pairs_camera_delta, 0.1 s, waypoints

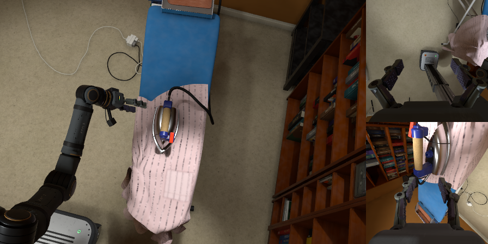R -183 -59 1381, 67 16 73, -74 22 63, 56. L -891 -138 1025, 14 19 97, 99 4 -15, 106. Camera 1465, 8 -37 -92

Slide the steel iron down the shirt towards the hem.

R: position x=-2 y=-1 z=-2 rotation rx=+0.0 ry=-0.2 rz=+0.3 | L: position x=+1 y=+1 z=+0 rotation rx=+0.1 ry=+0.0 rz=+0.0
